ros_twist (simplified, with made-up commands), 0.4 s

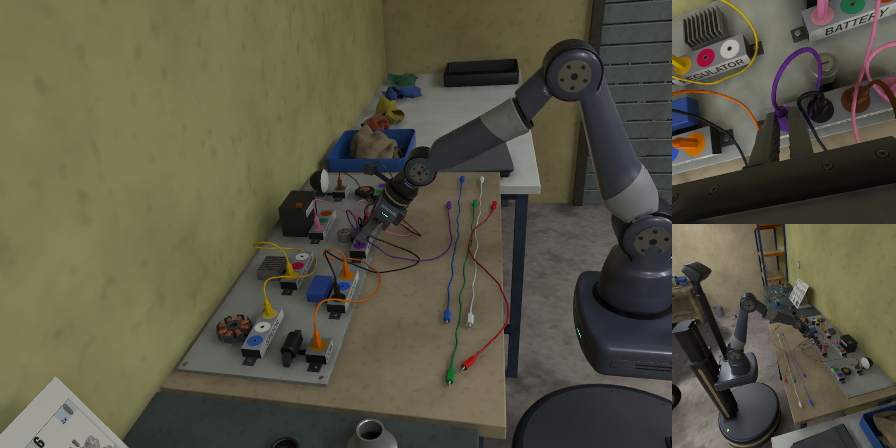R 652 -1 61, 64 0 -77, -1 -100 -1, 12. Base. Camera 372 1089 684, 26 -85 -46, -96 -24 -11

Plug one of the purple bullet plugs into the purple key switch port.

twist: {linear: {x: 0.002, y: 0.001, z: -0.023}, angular: {x: 0.00, y: 0.00, z: 0.00}}
gripper: {position: 0.000}
cmd_vel: {linear: {x: 0.000, y: 0.000}, angular: {z: 0.000}}
